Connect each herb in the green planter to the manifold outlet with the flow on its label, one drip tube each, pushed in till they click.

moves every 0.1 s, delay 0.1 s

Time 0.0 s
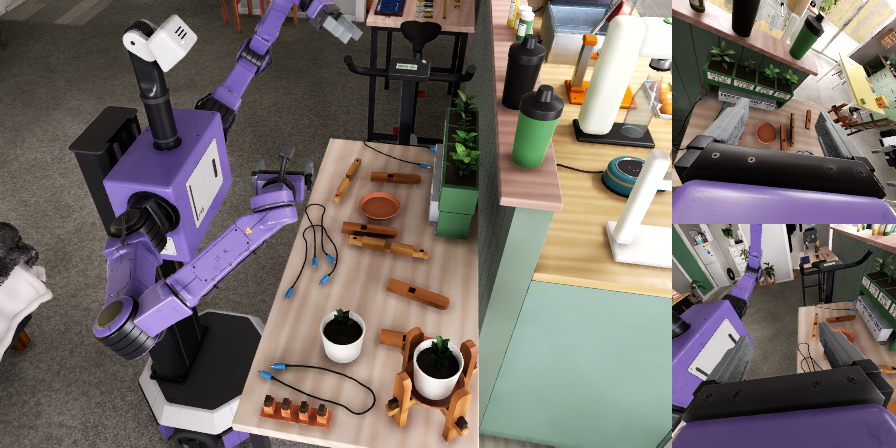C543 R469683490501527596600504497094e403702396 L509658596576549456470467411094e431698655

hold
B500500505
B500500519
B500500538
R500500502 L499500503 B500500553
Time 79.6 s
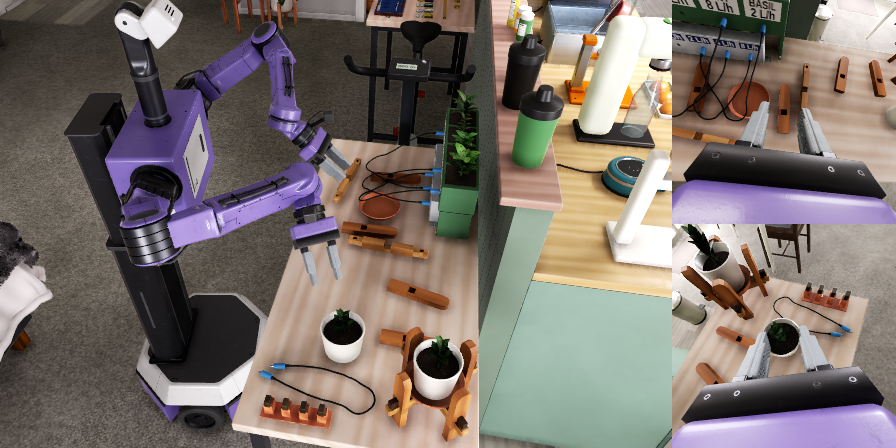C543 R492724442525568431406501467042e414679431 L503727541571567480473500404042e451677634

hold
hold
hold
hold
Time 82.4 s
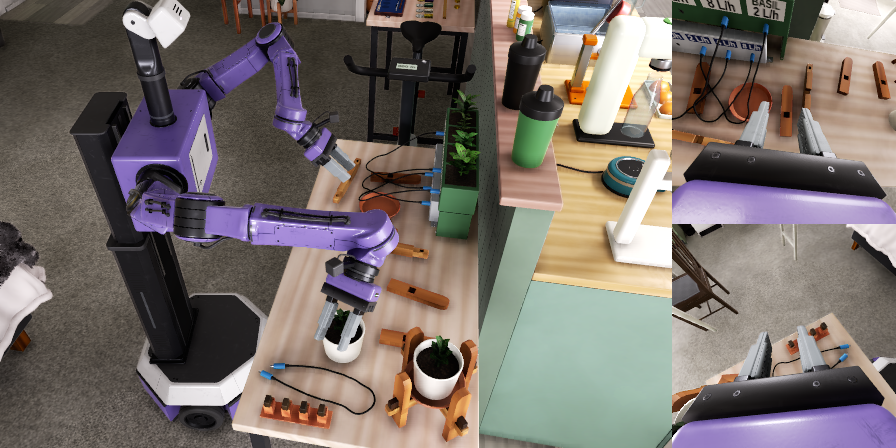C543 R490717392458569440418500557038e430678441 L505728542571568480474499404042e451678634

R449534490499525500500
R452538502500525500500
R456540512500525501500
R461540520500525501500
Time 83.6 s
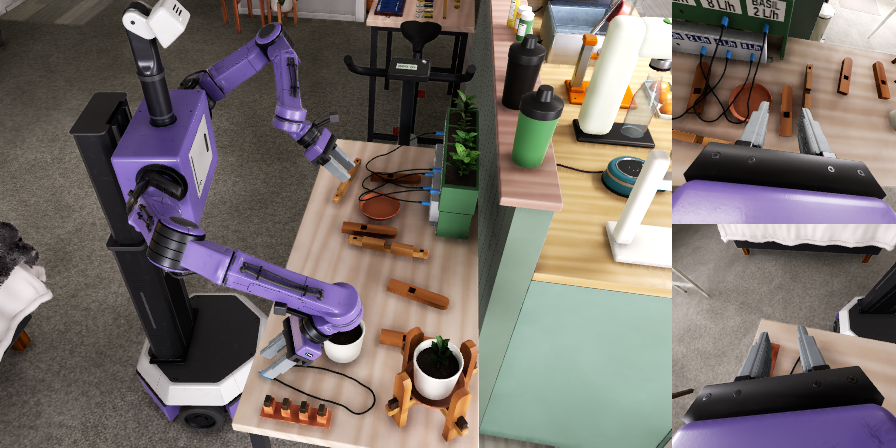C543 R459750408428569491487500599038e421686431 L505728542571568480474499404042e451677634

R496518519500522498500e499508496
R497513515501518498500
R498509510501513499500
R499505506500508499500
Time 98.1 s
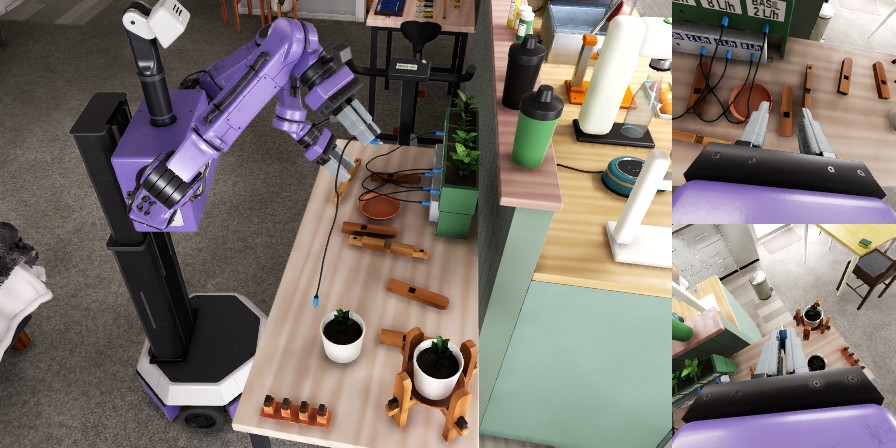C543 R514642455565564458446500416011e420661450 L505728542571568480474499404042e451678634

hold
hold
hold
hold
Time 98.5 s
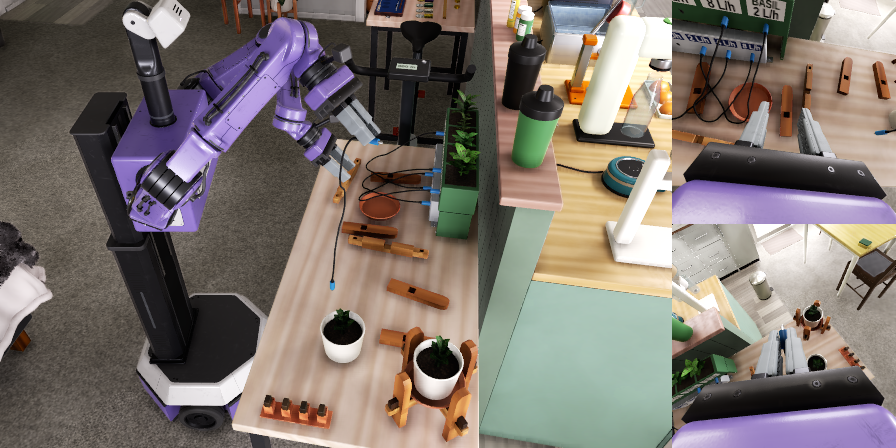C543 R514642455565564458446500416011e420661450 L505728542571568480474499404042e451678634

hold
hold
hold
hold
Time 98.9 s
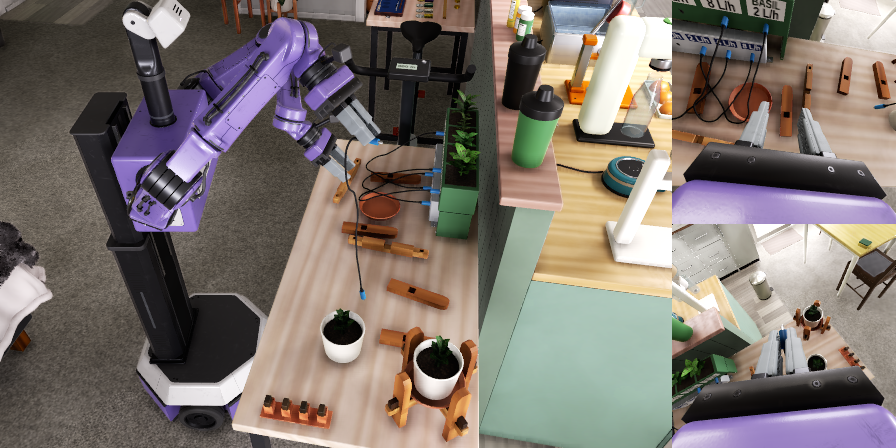C543 R514642455565564458446500416011e420661450 L505728542571568480474499404042e451678634

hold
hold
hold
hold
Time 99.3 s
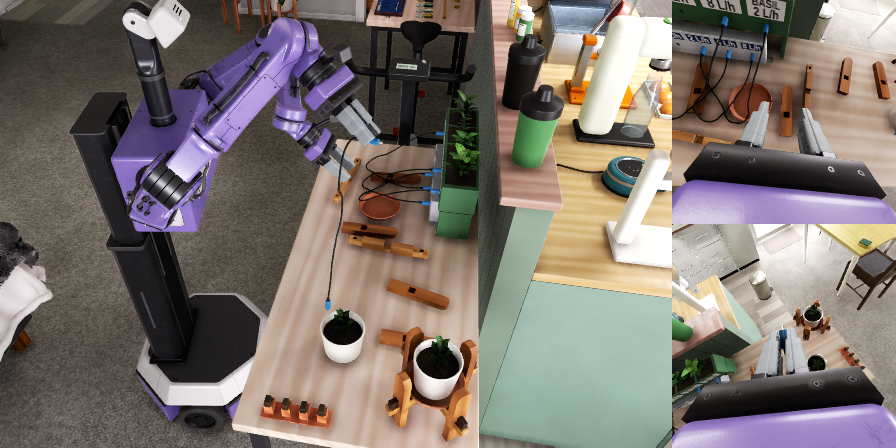C543 R514642455565564458446500416011e420661450 L505728542571568480474499404042e451678634

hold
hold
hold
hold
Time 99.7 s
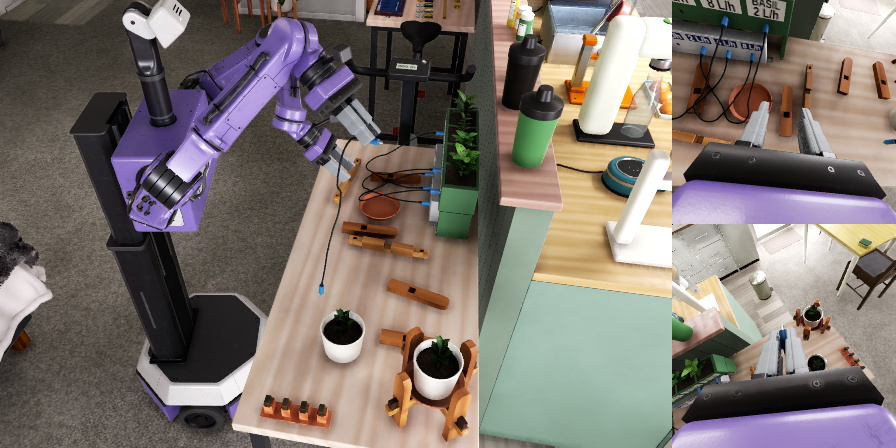C543 R514642455565564458446500416011e420661450 L505728542571568480474499404042e451678634

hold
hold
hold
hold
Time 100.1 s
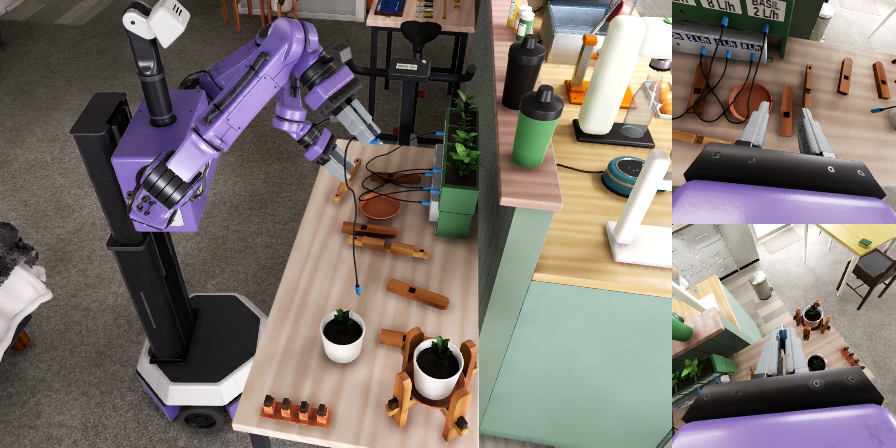C543 R514642455565564458446500416011e420661450 L505728542571568480474499404042e451678634

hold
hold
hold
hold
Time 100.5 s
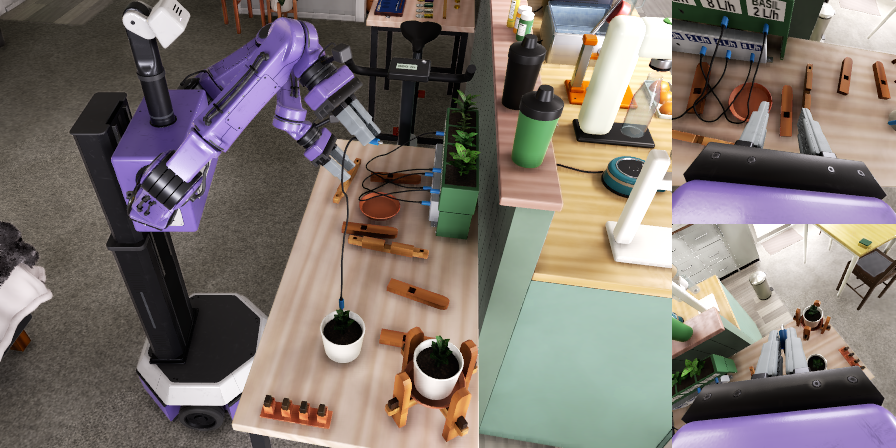C543 R514642455565564458446500416011e420661450 L505728542571568480474499404042e451678634

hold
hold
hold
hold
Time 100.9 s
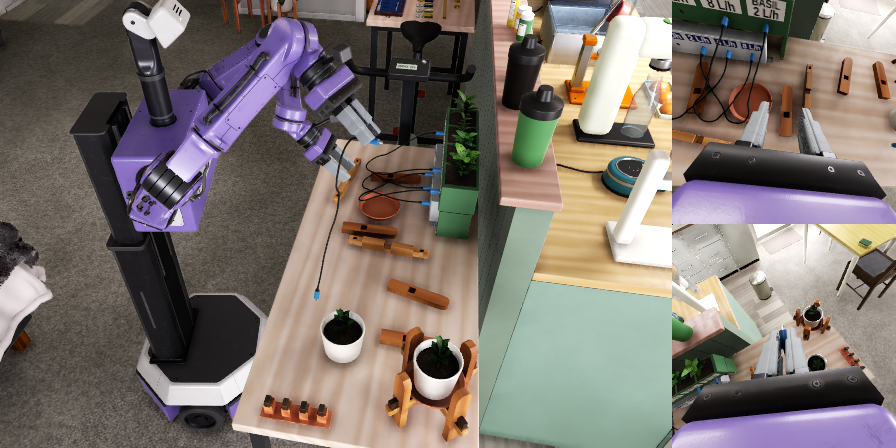C543 R514642455565564458446500416011e420661450 L505728542571568480474499404042e451678634

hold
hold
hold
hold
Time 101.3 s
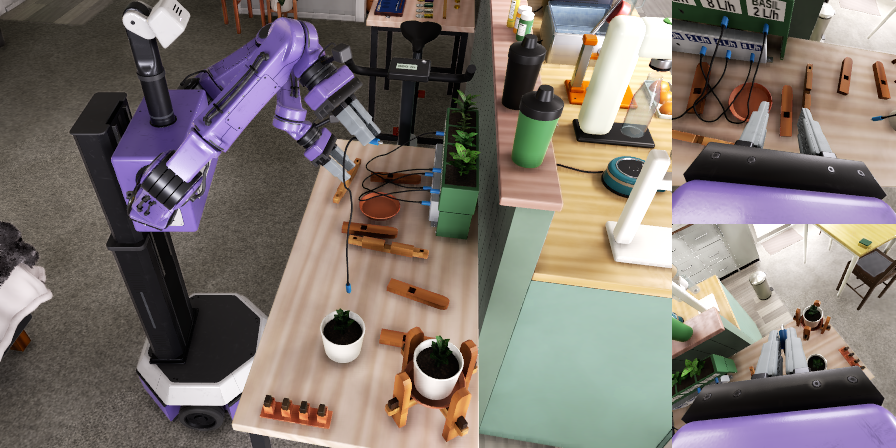C543 R514642455565564458446500416011e420661450 L505728542571568480474499404042e451678634

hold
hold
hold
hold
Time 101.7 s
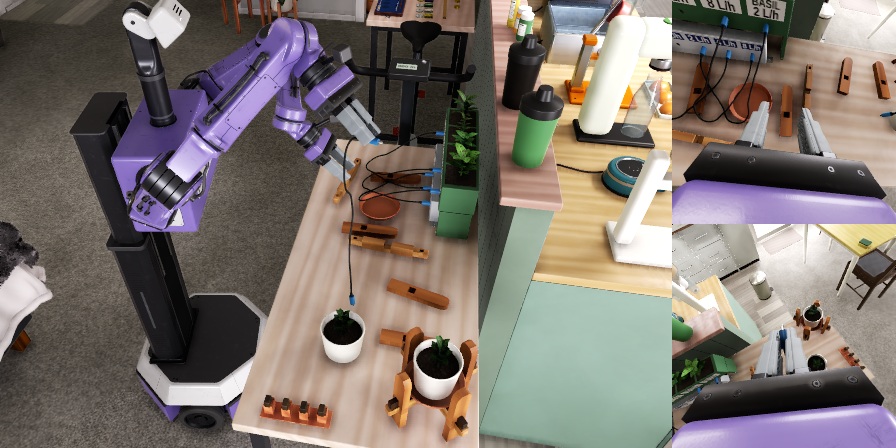C543 R514642455565564458446500416011e420661450 L505728542571568480474499404042e451678634

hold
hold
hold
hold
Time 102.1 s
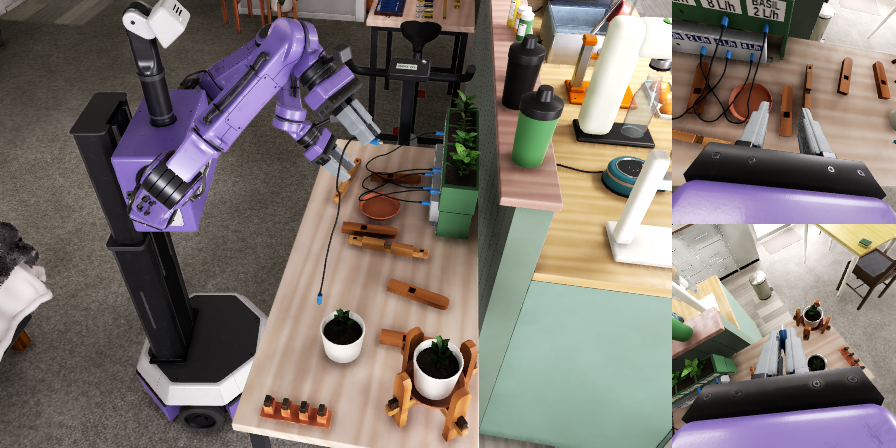C543 R514642455565564458446500416011e420661450 L505728542571568480474499404042e451678634

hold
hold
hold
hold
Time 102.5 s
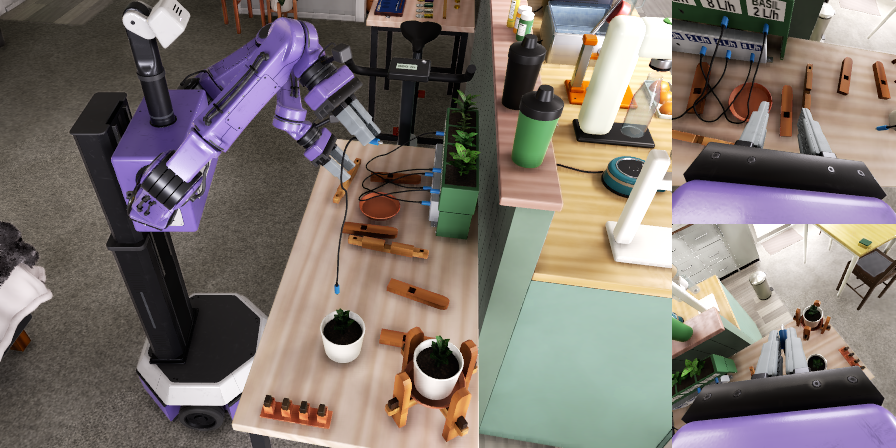C543 R514642455565564458446500416011e420661450 L505728542571568480474499404042e451678634

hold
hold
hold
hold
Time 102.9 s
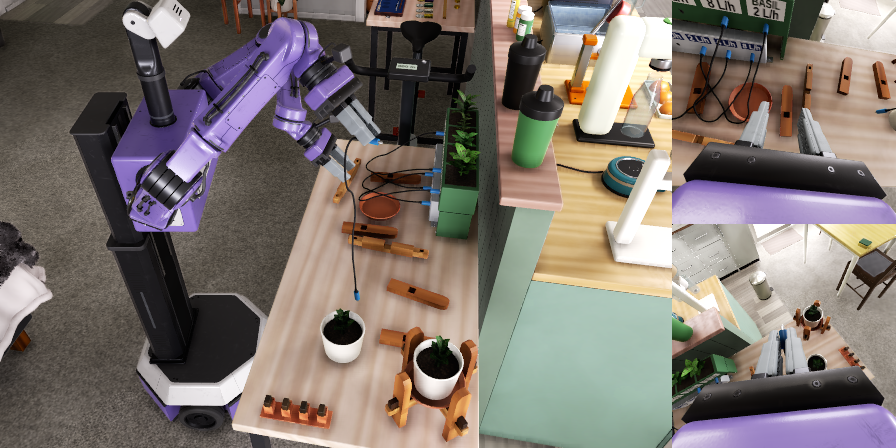C543 R514642455565564458446500416011e420661450 L505728542571568480474499404042e451678634

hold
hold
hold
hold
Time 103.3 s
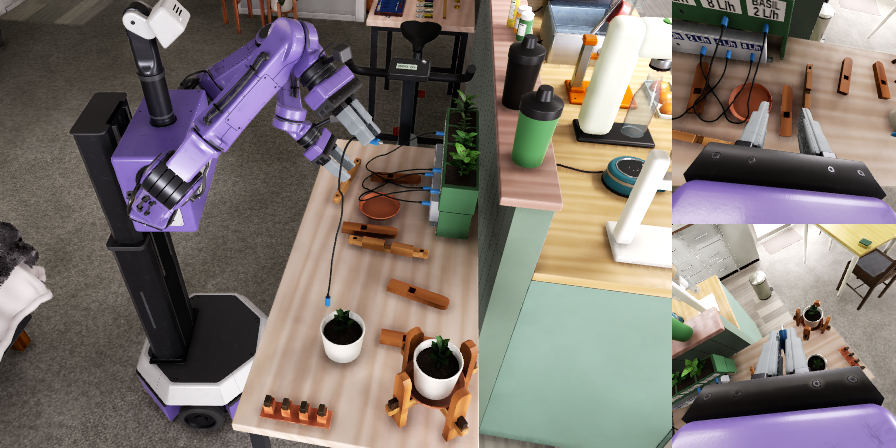C543 R514642455565564458446500416011e420661450 L505728542571568480474499404042e451678634

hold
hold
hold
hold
